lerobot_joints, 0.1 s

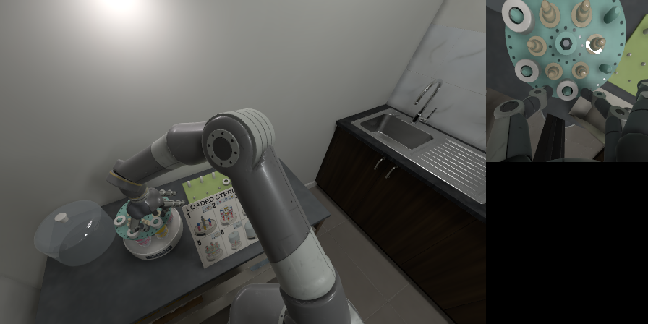R joints -30 40 34 95 -44 57 99, 411 493 212, 6 7 -100, 78 -62 1, 51, tips 0 -39 176, 30 123 158, 0 36 178, -30 118 163. Torso joints 853. Base. Camera 22 156 905, 71 -1 -70, -2 -100 0
{"j1.pos": -30.3, "j2.pos": 39.7, "j3.pos": 33.7, "j4.pos": 95.3, "j5.pos": -44.3, "j6.pos": 56.7, "j7.pos": 99.1, "grip.pos": 34, "thumb_x.pos": 0.0, "thumb_y.pos": -38.5, "thumb_z.pos": 176.0, "index_x.pos": 30.3, "index_y.pos": 123.1, "index_z.pos": 158.1, "middle_x.pos": 0.0, "middle_y.pos": 36.2, "middle_z.pos": 178.2, "ring_x.pos": -30.3, "ring_y.pos": 118.3, "ring_z.pos": 162.5, "t1.pos": 853.1, "forward.pos": 0.0, "left.pos": 0.0, "turn_left.pos": 0.0}

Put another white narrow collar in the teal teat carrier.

{"j1.pos": -29.6, "j2.pos": 36.9, "j3.pos": 34.6, "j4.pos": 93.9, "j5.pos": -43.2, "j6.pos": 61.0, "j7.pos": 95.8, "grip.pos": 34, "thumb_x.pos": 0.0, "thumb_y.pos": -38.8, "thumb_z.pos": 176.0, "index_x.pos": 30.3, "index_y.pos": 123.7, "index_z.pos": 157.6, "middle_x.pos": 0.0, "middle_y.pos": 37.1, "middle_z.pos": 178.2, "ring_x.pos": -30.3, "ring_y.pos": 126.6, "ring_z.pos": 155.3, "t1.pos": 853.1, "forward.pos": 0.2, "left.pos": 0.0, "turn_left.pos": 0.0}
